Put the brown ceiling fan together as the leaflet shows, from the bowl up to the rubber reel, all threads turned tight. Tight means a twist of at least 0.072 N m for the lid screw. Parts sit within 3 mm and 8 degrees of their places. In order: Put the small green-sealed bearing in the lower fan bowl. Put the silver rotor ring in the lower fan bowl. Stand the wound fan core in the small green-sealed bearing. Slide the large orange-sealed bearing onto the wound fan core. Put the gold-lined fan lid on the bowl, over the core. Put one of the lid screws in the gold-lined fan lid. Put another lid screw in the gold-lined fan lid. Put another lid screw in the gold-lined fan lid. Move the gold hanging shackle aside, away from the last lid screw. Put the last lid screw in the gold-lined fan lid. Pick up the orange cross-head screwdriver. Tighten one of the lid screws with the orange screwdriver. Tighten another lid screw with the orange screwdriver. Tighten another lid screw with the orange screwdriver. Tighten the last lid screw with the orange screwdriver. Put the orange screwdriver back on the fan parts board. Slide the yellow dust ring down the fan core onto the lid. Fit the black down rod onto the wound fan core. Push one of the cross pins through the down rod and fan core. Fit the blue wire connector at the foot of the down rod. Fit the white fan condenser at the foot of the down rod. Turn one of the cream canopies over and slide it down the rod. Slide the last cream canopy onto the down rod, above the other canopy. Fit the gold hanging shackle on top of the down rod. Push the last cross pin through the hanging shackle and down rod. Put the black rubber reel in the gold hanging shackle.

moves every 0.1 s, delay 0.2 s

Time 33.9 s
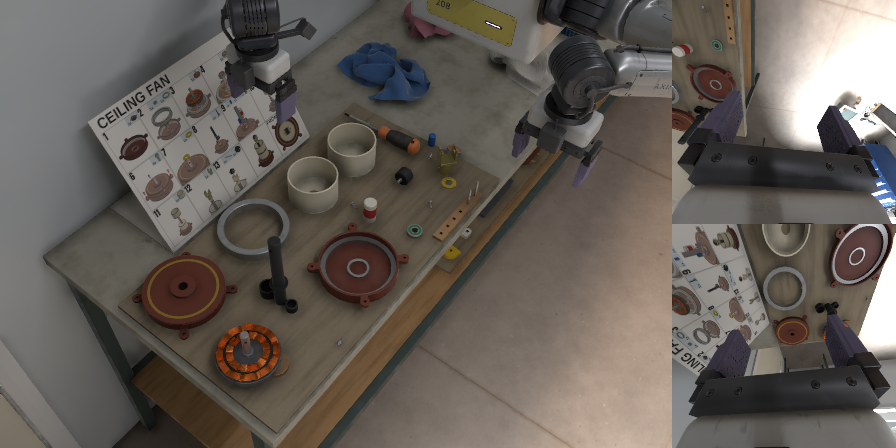C551 R468700477500600500579500438094e458665557 L583700442500600500579500438094e663667458

hold
R500499500 L500499500
R500495500e500495500 L500495500e500495500
R500490500e500490500 L500490500e500490500
R500486500e500486500 L500486500e500486500
R500483500e500483500 L500483500e500483500
R500479500e500480500 L500479500e500480500
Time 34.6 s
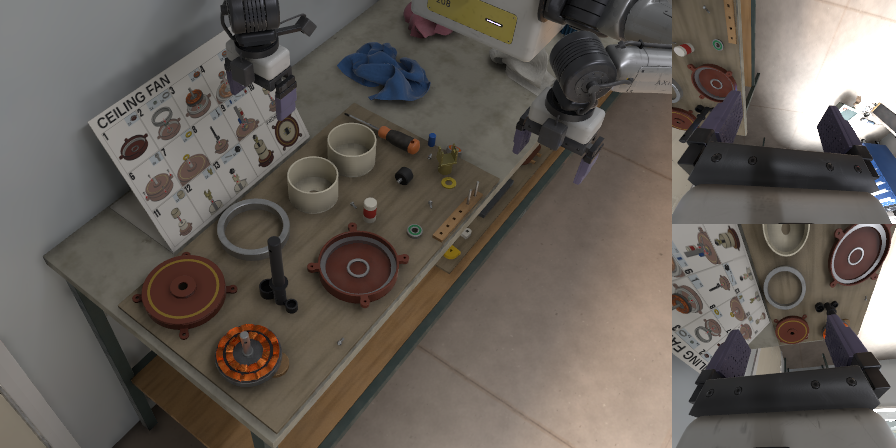C551 R468697477500600500579500438094e459663557 L583697442500600500579500438094e663665458

R500475500e501478499 L500475500e499478500
R500476500e501478500 L500476500e499479500
R500479500e500480500 L500480500e500480500
R500481500e500480500 L500481500e500480500
